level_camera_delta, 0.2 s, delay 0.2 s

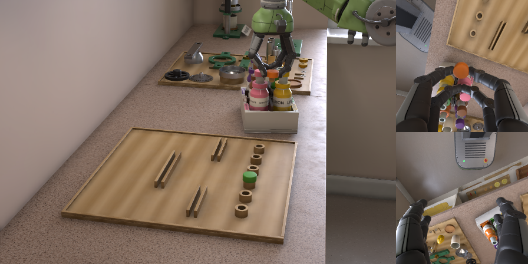R 444 371 1484, 0 100 0, -57 0 -82, 126, tips 18 -74 147, 18 74 147, -18 74 147, -18 -74 147. L 171 415 1315, 0 100 0, -100 0 -9, 20, tips 19 16 145, 18 -20 146, -18 -4 141, -18 4 141. Base. Camera 591, 0 40 92, 100 0 0

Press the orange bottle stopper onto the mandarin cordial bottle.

R500500500 L522476576500537500485t499457468i500558448m500544458r500456458 B500500500
